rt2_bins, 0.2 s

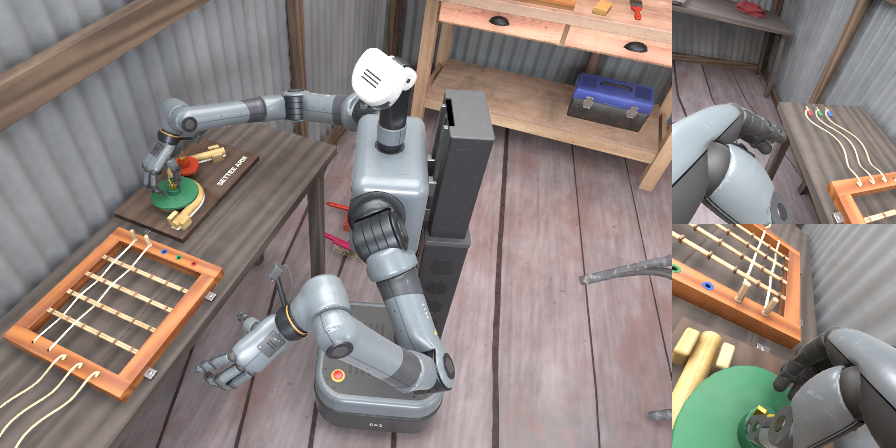R 688 -129 89, -2 0 -100, 60 80 -1, 33, tips 32 23 123, 26 73 124, 6 73 125, -13 40 66. L 330 481 277, 70 -35 -62, -36 -93 12, 96, tips 17 13 122, 29 -106 123, 6 -107 125, -18 -107 121. Base. Camera 93 928 1077, 6 -69 -72, -100 -9 1

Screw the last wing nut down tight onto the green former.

0 114 131 128 128 127 136 230 126 129 127 128 128 128 128 128 128 128 128 128 129 127 129 128 128 128 0 128 128 128 128 128 128 128 128 128 128 128 128 128 128 128
